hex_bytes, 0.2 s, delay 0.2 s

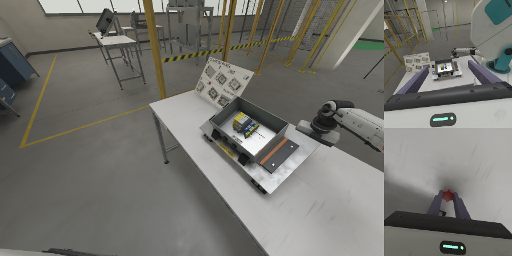R 513 517 376, 1 100 0, 75 0 -67, 34. L -200 -38 84, 84 29 47, 50 -3 -87, 128. Base. Camera 545, 0 68 73, 100 0 0

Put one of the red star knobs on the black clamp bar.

8018006E6800800800D0D800800800800800800000800800800
